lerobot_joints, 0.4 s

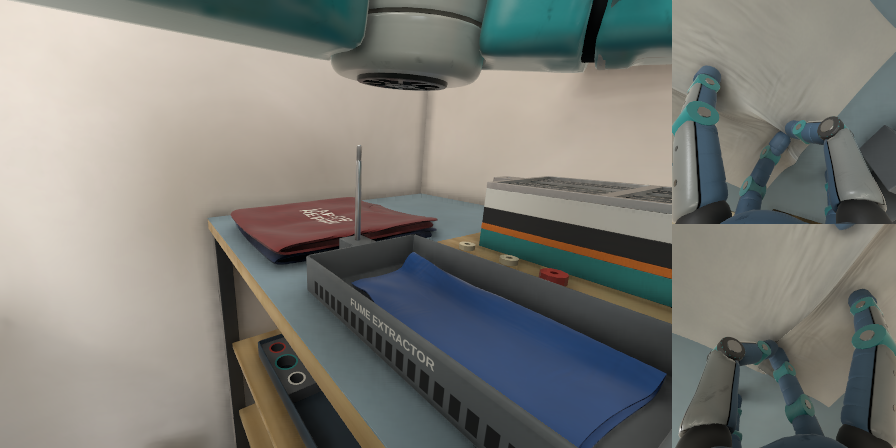R joints 64 85 -68 143 83 -78 110, 297 -300 11, 1 0 -100, 80 -60 1, 0, tips 0 -17 121, 78 0 121, 0 -10 120, -77 0 121. L joints 97 2 -79 75 -90 83 -125, 364 -130 10, -1 0 -100, -80 60 0, 0, tips 0 11 120, 77 0 121, 0 -1 118, -76 0 122. Torso joints 337. Base. Head 39 15. Camera 150 59 176, 75 61 -26, 63 -78 0
{"right_j1.pos": 64.1, "right_j2.pos": 85.5, "right_j3.pos": -68.4, "right_j4.pos": 143.4, "right_j5.pos": 82.8, "right_j6.pos": -78.1, "right_j7.pos": 110.3, "right_grip.pos": 0, "right_thumb_x.pos": 0.0, "right_thumb_y.pos": -16.9, "right_thumb_z.pos": 121.1, "right_index_x.pos": 77.6, "right_index_y.pos": 0.0, "right_index_z.pos": 120.7, "right_middle_x.pos": 0.0, "right_middle_y.pos": -10.0, "right_middle_z.pos": 120.2, "right_ring_x.pos": -77.4, "right_ring_y.pos": 0.0, "right_ring_z.pos": 120.7, "left_j1.pos": 96.8, "left_j2.pos": 1.5, "left_j3.pos": -79.1, "left_j4.pos": 75.0, "left_j5.pos": -90.3, "left_j6.pos": 83.2, "left_j7.pos": -124.9, "left_grip.pos": 0, "left_thumb_x.pos": 0.0, "left_thumb_y.pos": 10.9, "left_thumb_z.pos": 120.1, "left_index_x.pos": 76.8, "left_index_y.pos": 0.0, "left_index_z.pos": 121.5, "left_middle_x.pos": 0.0, "left_middle_y.pos": -1.1, "left_middle_z.pos": 117.8, "left_ring_x.pos": -75.6, "left_ring_y.pos": 0.0, "left_ring_z.pos": 121.8, "t1.pos": 337.1, "forward.pos": 0.0, "left.pos": 0.0, "turn_left.pos": 0.0, "pan.pos": 38.9, "tilt.pos": 15.0}

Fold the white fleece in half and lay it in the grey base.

{"right_j1.pos": 65.2, "right_j2.pos": 86.1, "right_j3.pos": -67.6, "right_j4.pos": 143.8, "right_j5.pos": 84.4, "right_j6.pos": -78.8, "right_j7.pos": 110.3, "right_grip.pos": 0, "right_thumb_x.pos": 0.0, "right_thumb_y.pos": 2.4, "right_thumb_z.pos": 109.3, "right_index_x.pos": 75.4, "right_index_y.pos": 0.0, "right_index_z.pos": 121.7, "right_middle_x.pos": 0.0, "right_middle_y.pos": -35.4, "right_middle_z.pos": 96.6, "right_ring_x.pos": -75.3, "right_ring_y.pos": 0.0, "right_ring_z.pos": 121.7, "left_j1.pos": 97.6, "left_j2.pos": 1.9, "left_j3.pos": -78.5, "left_j4.pos": 75.4, "left_j5.pos": -89.7, "left_j6.pos": 83.9, "left_j7.pos": -124.7, "left_grip.pos": 0, "left_thumb_x.pos": 0.0, "left_thumb_y.pos": -5.8, "left_thumb_z.pos": 109.4, "left_index_x.pos": 76.3, "left_index_y.pos": 0.0, "left_index_z.pos": 121.7, "left_middle_x.pos": 0.0, "left_middle_y.pos": 20.0, "left_middle_z.pos": 100.0, "left_ring_x.pos": -75.2, "left_ring_y.pos": 0.0, "left_ring_z.pos": 121.4, "t1.pos": 336.8, "forward.pos": 0.0, "left.pos": 0.0, "turn_left.pos": 0.0, "pan.pos": 38.9, "tilt.pos": 15.0}
